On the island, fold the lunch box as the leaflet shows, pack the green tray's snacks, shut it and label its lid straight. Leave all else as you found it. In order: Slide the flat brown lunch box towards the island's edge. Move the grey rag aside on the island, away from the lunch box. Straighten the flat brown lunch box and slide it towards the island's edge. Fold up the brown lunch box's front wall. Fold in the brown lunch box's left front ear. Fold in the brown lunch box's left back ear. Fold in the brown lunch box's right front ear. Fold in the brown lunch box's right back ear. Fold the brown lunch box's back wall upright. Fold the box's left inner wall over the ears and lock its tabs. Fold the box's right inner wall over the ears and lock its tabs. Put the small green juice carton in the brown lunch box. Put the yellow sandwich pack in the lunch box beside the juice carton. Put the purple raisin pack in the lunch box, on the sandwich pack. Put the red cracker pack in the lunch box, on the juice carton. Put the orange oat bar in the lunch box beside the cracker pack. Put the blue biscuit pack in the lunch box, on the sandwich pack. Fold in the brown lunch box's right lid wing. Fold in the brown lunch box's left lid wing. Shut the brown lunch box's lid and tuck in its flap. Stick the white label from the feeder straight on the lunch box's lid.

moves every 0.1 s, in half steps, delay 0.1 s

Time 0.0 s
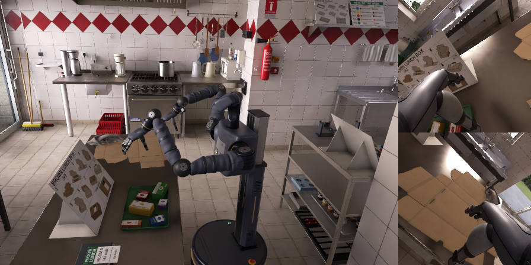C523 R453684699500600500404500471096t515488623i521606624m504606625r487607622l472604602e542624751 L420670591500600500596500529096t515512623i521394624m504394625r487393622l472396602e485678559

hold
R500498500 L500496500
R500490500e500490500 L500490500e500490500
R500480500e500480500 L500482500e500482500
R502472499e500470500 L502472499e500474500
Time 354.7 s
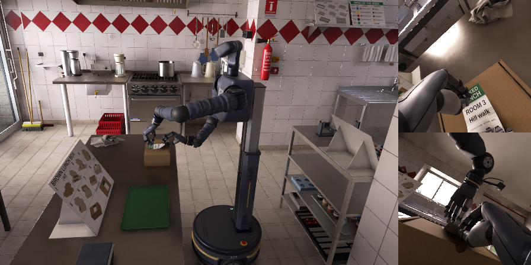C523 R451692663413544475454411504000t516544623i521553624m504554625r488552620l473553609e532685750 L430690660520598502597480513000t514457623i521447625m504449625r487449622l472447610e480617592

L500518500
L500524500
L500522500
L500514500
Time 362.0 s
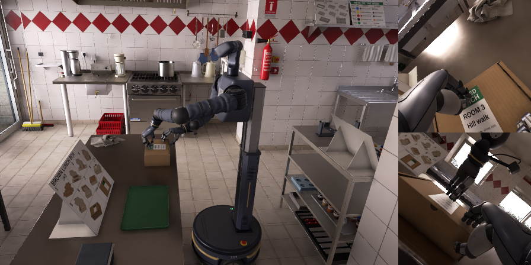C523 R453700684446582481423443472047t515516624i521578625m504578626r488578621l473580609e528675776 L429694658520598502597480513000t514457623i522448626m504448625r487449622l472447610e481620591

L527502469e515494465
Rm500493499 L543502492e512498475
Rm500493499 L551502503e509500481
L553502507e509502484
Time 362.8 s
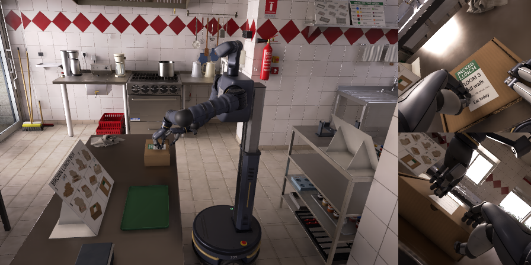C523 R453700684446582481423443472047t515516624i521578625m504578625r488578621l473580609e528675776 L449694656520598503597480513000t514457623i521448626m504448625r487449622l472447610e485620583

L530474501
L509460496
Rm500492499 L499470496
L499488498
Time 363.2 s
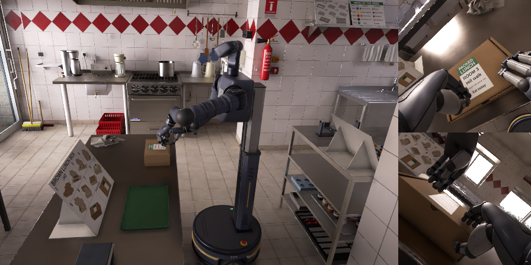C523 R453700684446582481423443472047t515516624i521578625m504578625r488578621l473580609e528675776 L453688656520598503597480513000t514457623i521448625m504448625r487449622l472447610e486617580

hold
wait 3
L497502500
L496502501
hold
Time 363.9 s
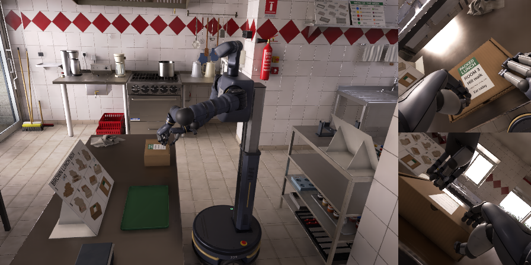C523 R453700684446582481423443472047t515516624i521578625m504578625r488578621l473580609e528675776 L453688655520598502597480513000t514457623i521448625m504448625r487449622l472447610e486617580

L498502501
hold
hold
R501488504 L500478497
R499466513 L500456490
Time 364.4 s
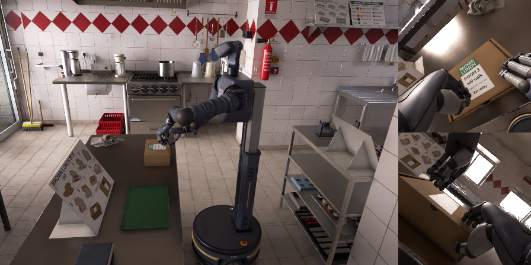C523 R453700684446582481423443472047t515516624i521578625m504578625r488578621l473580609e528675776 L453688656520598502597479513000t514457623i521448626m504448625r487449622l472447610e486617580

R494450533m500498500 L501454477t501500500i500501500m500499500r500499500l500499500e512470475
R493450553m500505501 L504464468t501504501i500497500m500496501r500496500l500496500e517470469
R493450563m500506501 L505470462t501509501i500490501m500492501r500493499l499492500
R493452566m500505500 L507472461t501506501i500495500m500495501r500494500l500495500
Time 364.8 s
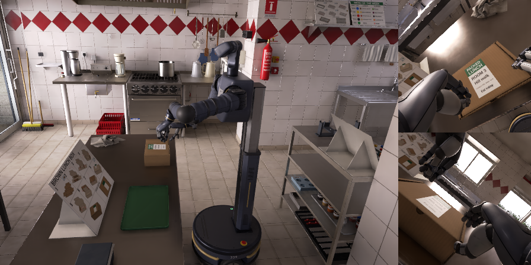C523 R452690693447583482422444472045t515516624i521578625m504574625r488578621l473580609e526667786 L453679650520598502597480513000t514460624i521446626m504446625r487446622l472444610e489611574

R491454567 L506472459t500508501i500494500m500493500r500492500l500494500
R492458562m500501500e496434561 L504472461t500503500i500498499m500497500r500496500
R495472535 L504472461t500506500i500494500m500494500r500494500l500493500
R498490511 L506472459t500503500i500497500m500498500r500498500l500497500
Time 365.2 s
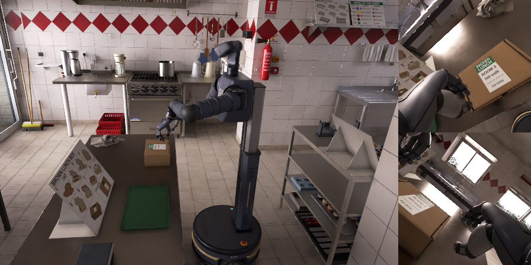C523 R450681706447583482422444472047t515516624i521578625m504578625r488578621l473580609e525655798 L454672642520598502597480513013t515467624i521439625m504439626r487438621l472437610e496607566

R500500500 L506472459t500506500i500495500m500495500r500495500l500495500
R500500500500500500500 L504474463r500496500
L502484479
hold
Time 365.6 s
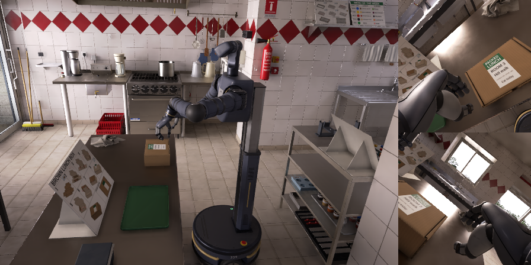C523 R450680707447583481422444472047t515516624i521578625m504578625r488578621l473580609e526655798 L455667633520598503597480513025t515473624i521434625m504433626r487433621l472431610e501605561

hold
hold
hold
hold
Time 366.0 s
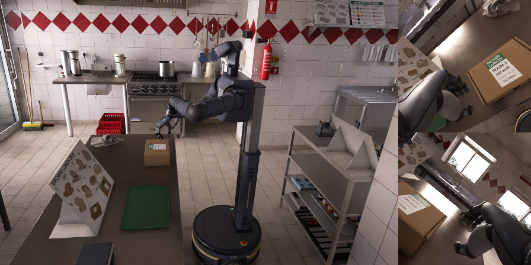C523 R450680707447583481422444472047t515516624i521578625m504578625r488578621l473580609e526655798 L455667634520598502597480513026t515474624i521433625m504433626r487432622l472431610e501605561

L502500499
hold
hold
hold
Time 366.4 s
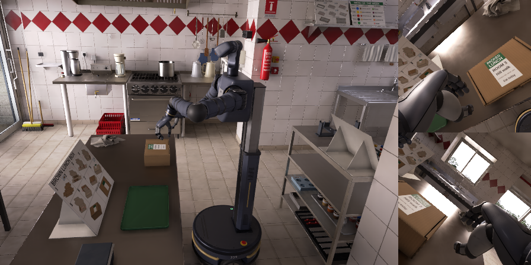C523 R450680707447583481422444472047t515516624i521578625m504578625r488578621l473580609e526655798 L455667633520598502597480513026t515474624i521433625m504433626r487432622l472431610e501605561

hold
hold
hold
hold
